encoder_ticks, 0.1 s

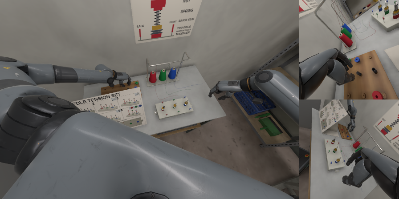R joints 35 68 -41 104 102 -62 -52, 531 -229 222, -1 0 -100, 15 99 -1, 21, tips 17 20 123, 26 72 125, 6 44 75, -13 40 67. L joints 23 84 -64 105 77 -14 -7, 487 374 90, 1 1 -100, -83 56 0, 20, tips 17 -29 124, 25 -65 125, 6 -65 125, -13 -40 66. Torso joints 856. Base. Head 22 62. Camera 110 24 742, 44 17 -88, 37 -93 0
2443,2827,1576,3227,3209,1341,1453,21,17,20,123,26,72,125,6,44,75,-13,40,67,2306,3006,1321,3240,2922,1891,1966,20,17,-29,124,25,-65,125,6,-65,125,-13,-40,66,856,0,0,2048,2295,2754

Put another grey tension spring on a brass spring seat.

2443,2826,1576,3226,3209,1341,1452,21,17,20,123,26,72,125,6,44,76,-13,40,67,2294,2993,1322,3233,2891,1897,1985,20,17,-29,124,25,-65,125,6,-65,125,-13,-40,67,856,0,0,2048,2295,2754
